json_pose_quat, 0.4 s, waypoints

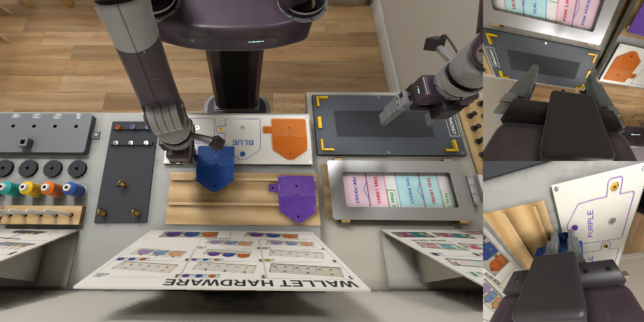R 433 -100 61, 1 0 -100, -100 1 -1, 19. L 378 412 177, 0 0 -100, 0 -100 0, 94. Base. Camera 654 41 682, -32 -1 -95, -1 100 0
{"right": {"position": [0.433, -0.100, 0.061], "rotation": [0.001, -0.704, 0.711, -0.003], "gripper": 0.019}, "left": {"position": [0.378, 0.412, 0.177], "rotation": [0.001, 1.000, 0.000, -0.001], "gripper": 0.094}, "base": [0.000, 0.000, 0.000]}

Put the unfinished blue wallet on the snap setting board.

{"right": {"position": [0.356, -0.045, 0.058], "rotation": [0.001, -0.704, 0.710, 0.000], "gripper": 0.000}, "left": {"position": [0.379, 0.412, 0.177]}}
